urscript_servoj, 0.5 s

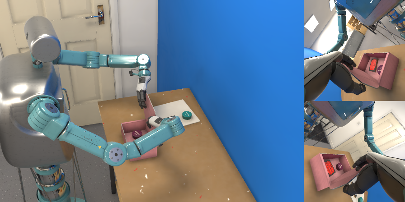R joints 56 21 -32 62 94 -93 -97, 525 -116 971, 12 38 -92, -44 85 29, 62, tips 15 8 124, 21 85 125, 4 85 125. L joints 63 26 -52 61 110 -83 -99, 527 108 972, 11 -38 -92, 44 85 -29, 62, tips 15 -8 125, 21 -86 125, 4 -85 126. Torso joints 357. Base. Camera 146 -1442 2183, 21 77 -60, 97 -26 0
servoj([0.9709, 0.3601, -0.5565, 1.0815, 1.6330, -1.6172, -1.6902]) # right
rq_move(91) # right
set_thumb([0.015, 0.008, 0.124]) # right
set_index([0.021, 0.085, 0.125]) # right
set_middle([0.004, 0.085, 0.125]) # right
servoj([1.1072, 0.4597, -0.9117, 1.0582, 1.9167, -1.4433, -1.7292]) # left
rq_move(91) # left
set_thumb([0.015, -0.008, 0.125]) # left
set_index([0.021, -0.086, 0.125]) # left
set_middle([0.004, -0.085, 0.126]) # left
set_torso([0.357])
set_base([0.000, 0.000, 0.0000])

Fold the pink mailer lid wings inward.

servoj([0.7295, 0.4649, -0.4703, 1.4754, 1.5288, -1.3182, -1.3602]) # right
rq_move(90) # right
servoj([0.9169, 0.6331, -0.8605, 1.4589, 1.8056, -1.0609, -1.3897]) # left
set_index([0.021, -0.085, 0.125]) # left
